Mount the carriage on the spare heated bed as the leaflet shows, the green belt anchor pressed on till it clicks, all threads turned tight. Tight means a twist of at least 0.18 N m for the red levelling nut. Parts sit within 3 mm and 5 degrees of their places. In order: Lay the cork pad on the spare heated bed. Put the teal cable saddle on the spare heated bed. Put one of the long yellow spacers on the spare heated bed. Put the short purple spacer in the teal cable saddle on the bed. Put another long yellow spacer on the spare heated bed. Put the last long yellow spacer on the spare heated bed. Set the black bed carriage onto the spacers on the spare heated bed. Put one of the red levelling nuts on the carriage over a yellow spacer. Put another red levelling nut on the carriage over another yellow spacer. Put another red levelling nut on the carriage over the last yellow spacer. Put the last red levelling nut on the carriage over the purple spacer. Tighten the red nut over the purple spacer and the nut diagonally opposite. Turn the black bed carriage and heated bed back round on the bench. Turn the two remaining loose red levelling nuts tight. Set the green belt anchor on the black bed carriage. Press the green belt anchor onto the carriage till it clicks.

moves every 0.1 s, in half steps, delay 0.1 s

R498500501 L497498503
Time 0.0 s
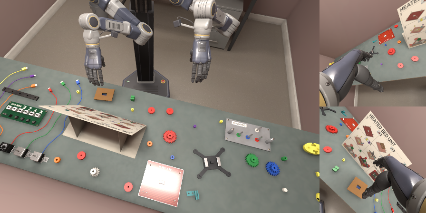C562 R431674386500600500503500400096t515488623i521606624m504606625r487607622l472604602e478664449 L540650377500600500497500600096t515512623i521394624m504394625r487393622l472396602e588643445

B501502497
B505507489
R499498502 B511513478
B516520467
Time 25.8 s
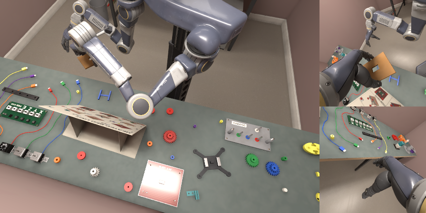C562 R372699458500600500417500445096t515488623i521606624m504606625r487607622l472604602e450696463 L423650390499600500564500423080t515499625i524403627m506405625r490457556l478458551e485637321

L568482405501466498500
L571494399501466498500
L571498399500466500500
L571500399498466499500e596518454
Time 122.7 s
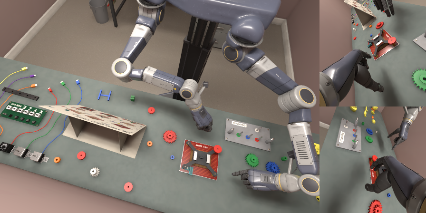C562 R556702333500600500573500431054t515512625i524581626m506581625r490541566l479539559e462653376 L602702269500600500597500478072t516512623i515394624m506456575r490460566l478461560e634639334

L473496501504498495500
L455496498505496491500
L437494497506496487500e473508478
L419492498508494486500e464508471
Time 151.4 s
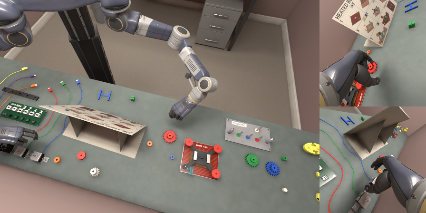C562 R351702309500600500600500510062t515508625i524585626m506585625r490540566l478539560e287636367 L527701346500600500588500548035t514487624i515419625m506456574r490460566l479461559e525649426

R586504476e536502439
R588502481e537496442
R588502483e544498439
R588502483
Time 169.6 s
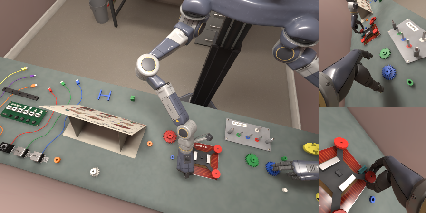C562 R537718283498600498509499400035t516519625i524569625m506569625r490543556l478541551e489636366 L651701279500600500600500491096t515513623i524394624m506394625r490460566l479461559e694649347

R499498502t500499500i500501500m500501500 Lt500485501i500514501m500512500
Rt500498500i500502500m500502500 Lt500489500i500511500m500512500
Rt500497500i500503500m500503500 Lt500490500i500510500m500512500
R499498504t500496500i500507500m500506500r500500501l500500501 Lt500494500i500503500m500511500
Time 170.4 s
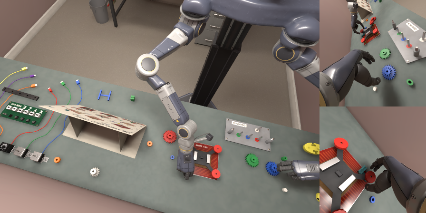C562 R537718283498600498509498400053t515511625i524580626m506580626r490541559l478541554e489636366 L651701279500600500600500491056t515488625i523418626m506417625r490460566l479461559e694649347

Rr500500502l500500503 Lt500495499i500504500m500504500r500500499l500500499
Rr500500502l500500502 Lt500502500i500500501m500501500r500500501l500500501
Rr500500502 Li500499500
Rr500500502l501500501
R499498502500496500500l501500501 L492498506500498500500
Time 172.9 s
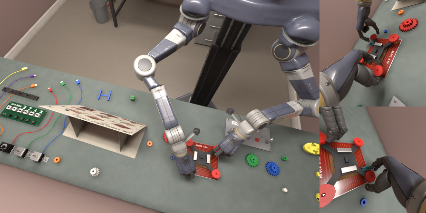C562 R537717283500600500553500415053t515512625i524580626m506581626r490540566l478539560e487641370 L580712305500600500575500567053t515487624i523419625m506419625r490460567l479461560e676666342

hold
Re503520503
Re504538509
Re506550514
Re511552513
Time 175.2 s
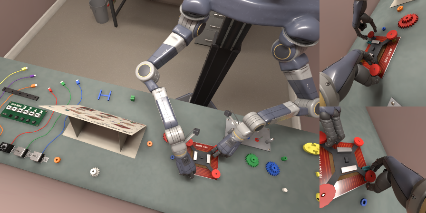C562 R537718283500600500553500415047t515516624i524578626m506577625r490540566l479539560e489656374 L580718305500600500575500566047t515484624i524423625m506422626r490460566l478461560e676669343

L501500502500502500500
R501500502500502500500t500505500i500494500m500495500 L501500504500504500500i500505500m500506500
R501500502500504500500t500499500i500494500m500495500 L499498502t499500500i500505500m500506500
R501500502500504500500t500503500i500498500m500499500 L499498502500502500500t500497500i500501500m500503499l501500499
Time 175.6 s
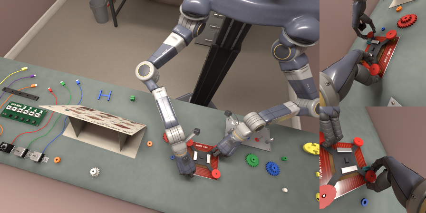C562 R537718283500600500551500414038t515519625i524572626m506573625r490540566l479539560e489656374 L580718305500600500576500565038t515481624i524427625m506427626r490460566l478461560e676669343

R499498504500504500500t501511498i499496499m500497499r500500498l500500498 L501500502500506500500t501490498i500504499m500505498r500500498l501500498
R499498504500512500500t502518496i499494498m500495498r500500497l500500497 L501500502499514502500t501483496i499506498m500507497r500500497l501500497
R499500502500526500500t502518496i499492498m500493498r500500497 L501498502500524500500t501483496i499507498m500508497r500500497
R501500502500546500500t502518496i499490498m499491497r500500497l501500497e510524507 L499498504500538500500t501483496i499509498m500509497r500500497l501500497
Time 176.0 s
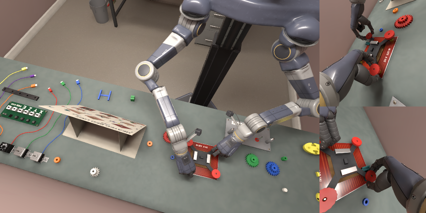C562 R537718283500600500541500409036t515521624i524571625m507572625r490540564l479539557e488656375 L580718305500600500582500557035t516479624i523428625m506428625r490460564l479461557e677666342

R501498502500562500500r500500497e528554512 L499498504500550500500t500484497m500510497r500500497
R502498501500572500500r500500497l501501498e549570510 L499498502500558500500r500500497l500500498
R501498502499584502500r500500497l500500498e565564497 L499498502500566500500r500500497l500500498
R499498502499594502500 L501498502500572500500
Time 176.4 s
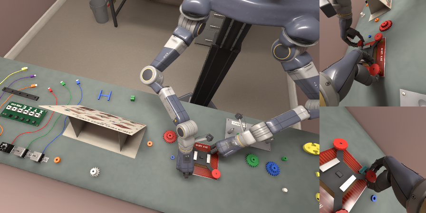C562 R537718283500600500489500401035t515521624i524571626m506572625r491540560l479539554e498669377 L580718305501600500599499517035t516479624i524429625m506429625r490460560l479461554e678655335

R499500502500600500500r500501497l500500498 L501498502499578502500t500483496r500499497l500499498
R500498500500604500500 L499498502499582502500
R500498500499606502500e585476434 L499498502499584502500
R499498502499602502500m500492498r499501499l500501499 L499498504500580500500r499499499l500499499
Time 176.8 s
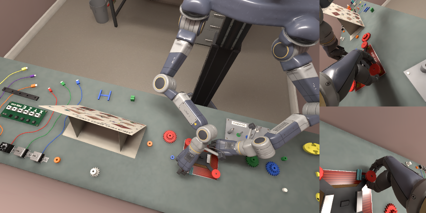C562 R537718283500600500422500437035t514521624i524571625m506571625r491541557l479539552e514669367 L580718305500600500591500458035t516479624i524428625m506429625r491459557l479460552e668656329

R501498502501566502500 L499498504500552500500
R501498504502524501500
Rr500501499l500501499 Lm500509497r500499499l500499499
R501498504500500500500
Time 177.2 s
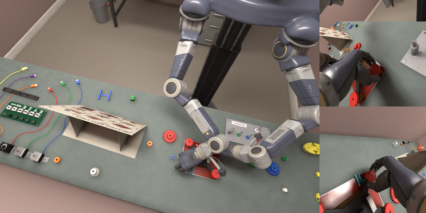C562 R537718283500600500407500463035t514521624i524571626m506572625r490541557l479540552e521666362 L580718305500600500579500438035t515479624i524429625m506429625r490459557l478459552e663655326

L499498502500500500500
hold
Rt502514497i499492498m500493498r500501500 Lt500486497i499506499m500507498r500499500
Rt501505499i500497499m500497499 L499498502500498500500t500495499i500502499m500503499
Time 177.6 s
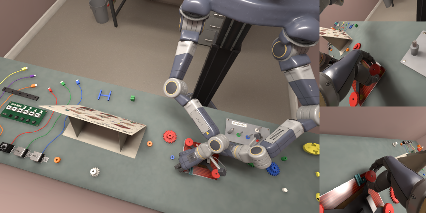C562 R537718283499600500407500463035t514521624i524571626m506572625r490542556l478541551e522666362 L580718305500600500579500438035t516479624i524429625m506429625r490458556l478458551e663655326

R499498502500496500500t500499500i500501500m500501500r500499500 L499498502500496500500t500501500i500499500m500499500r500501500
R499498502500490500500t500498500i500502500m500502500r500499500 L501498502500490500500t500502500i500498500m500498500r500501500
R499498502500480500500t500497500i500503500m500503500 L501496502500480500500t500503500i500497500m500497500e517498507
R498498501500448500500t500496500i500504500m500504500 L501498502500448500500t500504500i500496500m500496500
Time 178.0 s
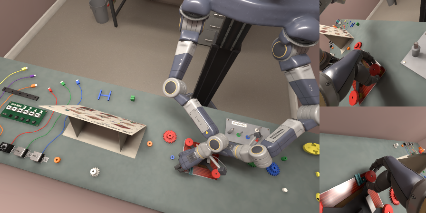C562 R537718283500600500410500457040t514519624i524573626m506574625r490542556l478541551e521666362 L580718305500600500582500443040t515481624i524426625m507427626r490458556l478458551e664655327

R498500501501416498500i500505500m500504500r500498502l500499503e425522546 L501500502498416499500t500503500i500497500e561504534
R499500504499408498500m500502500r500499506 L499498504498408499500m500497500r500502502l500501501
R499498504498414499500i499501500l501498506 L498496506500414500500r500501506l501502505
R499498502500418500500r500500503e446500537 L498498506502418501500i500499500r500501505l500501504e524540542
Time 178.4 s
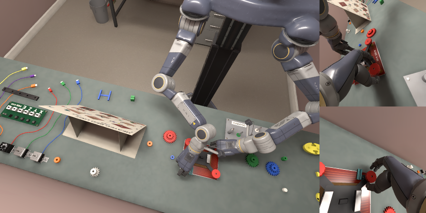C562 R537718283500600500456500410048t514516624i524578626m506578625r490540561l478540555e505671373 L580718305501600500600499506047t515484624i524423625m507422626r490460559l478460553e677655334

R499498502500420500500t501500500r500500502l500500503 L498500501502420501500l500501503e505576555
R498498501500422500500r500500502l500500502 L498500499500420500500r500500502l501502503
R498500501501422498500l500500502 L500498500498420499500r500500502
R497500503501422498500r500500502 L500498500498420499500r500500502l501501502
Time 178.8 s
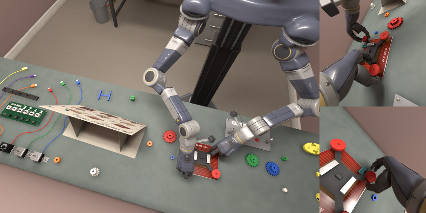C562 R537718283499600501507501400047t515515624i523578626m506578625r490540563l479539558e497669378 L580718306500600501583500556047t515485624i524422625m507422626r490460562l479462557e677667343

R497498503500422500500r500500502 L500500500500420500500r500500502
R498498501500422500500e494470478 L502500501501422498500r500500502l500499501
R500498500500422500500 L502500501501422498500r500500502
R500498500498422499500 L501502502501422498500l500499501e425532500
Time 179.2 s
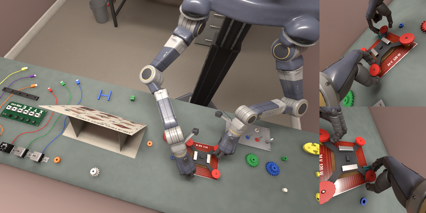C562 R536718283499600501562501421047t515515624i523578626m506578625r490540565l479539559e494664376 L580717305499600500537500593047t515485624i524422625m507422626r490460565l479461558e667681350

R502498501499420498500 L503504503501420496500
R501498502501424498500 L503502503501424496500l500500501
R505496504500452500500 L501500504501452498500
R503496503498482499500
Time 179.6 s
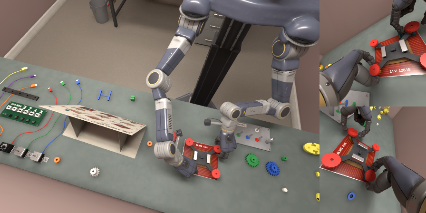C562 R536718283500600501594500466047t515515624i523578626m506578625r490540566l479539559e502658365 L580718305499600500482499598047t515485624i524422625m507422626r490460566l479461559e651687350

hold
hold
hold
hold
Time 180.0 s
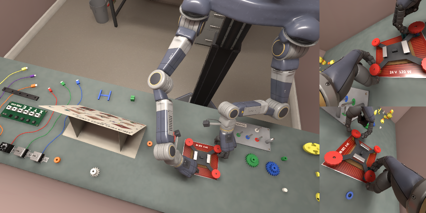C562 R537718283500600500595500469047t515515624i523578626m506578625r490540566l479539559e504657364 L580718306499600500480500598047t515485624i524422625m507422626r490460566l479461560e649687349

R501500502 L500502500
hold
hold
R501500504
hold
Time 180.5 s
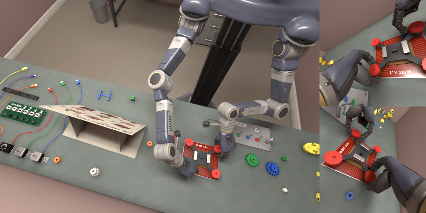C562 R537718283500600500595500469047t515515624i523578626m506578625r490540566l479539559e504657364 L580718305500600500480500598047t515485624i524422625m507422626r490460566l479461560e649687349

hold
R501496504500502500500t500505500i500495500m500495500 L502500501t500495500i500504500m500506499
R500496506 L502500501498502499500
R500498506500504500500t500505500i500495500m500495500 Lt500495500i500504500m500505500
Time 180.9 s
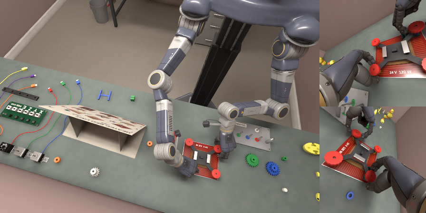C562 R537718283500600500595500469045t515516624i523576626m506577625r490540566l479539559e503657364 L580718305500600500480500598045t515484624i524423625m507423625r490460566l479461560e649687349

Rt500504500i500495500m500495500 L501498502500504500500t500501500i500504500m500504500e504494493
R499498502500502500500t500499500i500494500m501500500 Li500504500m500499500
R499498502499504502500t501505499i500497499m500497499 L500498500500504500500i500504500m500499500
R499498502499514502500t501512498i499495499m500494498r500500497l500501498 L499498502500514500500t500495500i499500500m500502500
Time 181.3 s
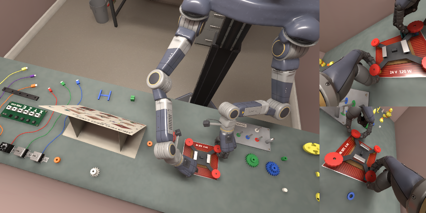C562 R537718284500600500594500467038t515519624i524572626m506573626r490540566l479539559e503658365 L580718305500600500482500598039t515482624i524428625m507428625r490460566l479461560e650686349

R499500502500526500500t501515497i499494498m500493498l501500497 L499498504500526500500t500488499i499503500m500506499r500500498l500499498
R498500501500550500500t501512498i499495499m500495498r500500497l501501497e466516534 L499500504500550500500t500490499r500500497l501500497
R499500502500572500500t501512498i499493499m500494498r500500497l501501498 L499500502500572500500t500491498i500505499r500500497l501499497e569482507
R501500502500582500500t501513497m500493498l500500498e475532547 L501498502500582500500t500490498i500506498m499506498r500500497l501499497
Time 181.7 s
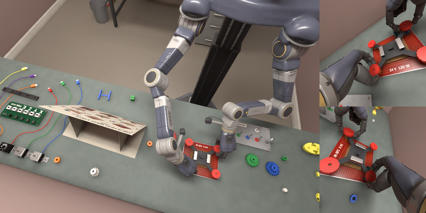C562 R536718283499600500585501447036t515521624i524572625m506572625r491540563l479540556e498660370 L580718305500600500504500600036t516480625i523428626m507428625r490460564l479461558e656686350

R503498503500584500500t501515497i499491498m500492498r500500497l500500498e505554543 L501498502500584500500t500489498r500500497
R501498502498586499500t502517497i499490498m500491498l500500498e528564535 L501500502499584502500t500487497i499507498m500508497r500500497l500500498
R499498502500586500500i499491498r499501497l500501498 L501498502499584502500t500485497i499508499r500500497l500500498
R499498502500584500500l500501498 L501498502502584501500l500500498
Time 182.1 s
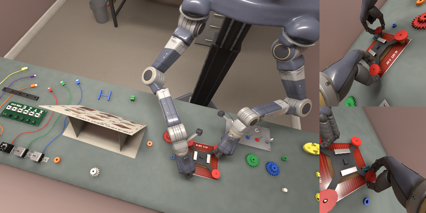C562 R537718284500600500529500404035t514521624i524571625m507572625r491540559l479540553e498673380 L580718305500600500569500573035t516479624i524429625m506429625r491460560l479460554e675673347

R501498502500584500500t503517496m499491497l500501498 L501500502502584501500r500499497l500499498
R499498502500584500500 L502500501500582500500l500499498
R500498500500582500500r500501499 L502498501500580500500
R500498500499582502500 L500498500500582500500r499499499l500499499
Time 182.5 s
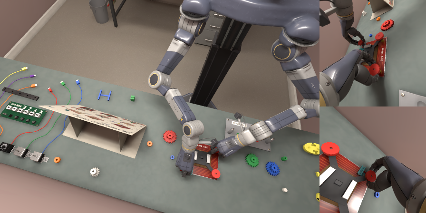C562 R537718284500600500475500403035t515521624i524571625m506571625r490541557l478541552e505676378 L580718305500600500597500526035t516479624i524428625m507429625r491459557l479459552e678661339

R499498502501586502500e558478448 L500498500502584501500
R499498502502592501500r500502499 L499498502502592501500
R499498502500594500500 L499498502499594502500t499486497i499508498r500498499
R499498502499562502500 L497498503499562502500
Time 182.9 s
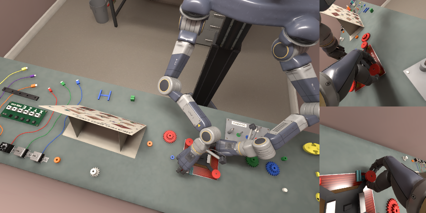C562 R537718283500600500421500438035t515521624i524571625m506571625r490542556l478541551e517672368 L580718305500600500593500463035t516479624i524429625m507429625r490459556l478458551e669658331

L497498503500524500500
R501498504500504500500
hold
R499498504
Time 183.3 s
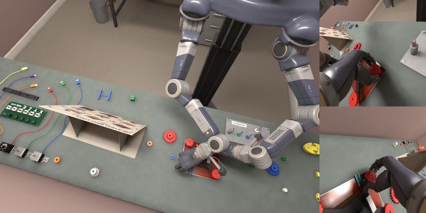C562 R537718283500600500407499462035t515521624i524571625m506571625r490543556l478541551e524669364 L580718305500600500579501438035t515480624i524429625m507429625r490457556l478458551e662657327

Rt502514497i499493498m500494498 Lt500488498i499506499m500506499
Rt501505499i500497499m500498499 Lt500495499i500502499m500502499
R499498504500496500500t500499500i500501500m500501500 L499498502500496500500t500501500i500499500m500499500
R499498502500490500500t500498500i500502500m500502500 L499498502500488500500t500502500i500498500m500498500
R498498499500480500500t500497500i500503500m500503500 L499496502498478499500t500503500i500497500m500497500e517500507
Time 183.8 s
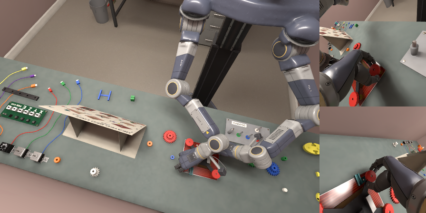C562 R537718283500600500408500461037t515520624i524572625m506572625r490543556l478541551e524669364 L580718305500600501579500439037t515481624i524428625m507428625r490457556l478458551e663657327

R498498499500448500500t500496500i500504500m500504500e455516527 L502498501498450499500t500503500i500496500m500496500
R497500503500416500500i500504500m500504500r500499502l500498502 L502500501500418500500
R498500506500408500500r500498506l500498505 L499498504500408500500i500497500m500498500r500502504l501502503e558506537
R501498504500414500500r500499504l501498505 L498498506500414500500m500499500e541520538
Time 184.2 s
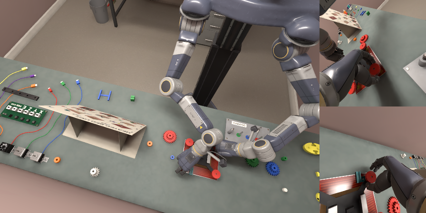C562 R537718283500600500429500430046t515516624i524576625m506577625r490543556l478541552e515673370 L581718305500600500596500473045t515484624i524424625m507424625r490457556l478458551e671659332

R499498502500418500500t500501500r500497504l501500502 L499500502500418500500m500499500r500503504l501503503e524536542
R499498502501418498500r500498504l500500502 L499500502500418500500r500501505l500501504
R499498502501418498500l500500502e455486519 L499498502500418500500
R498498501498418499500r500500502 L498498501500416500500r500499503l500500502
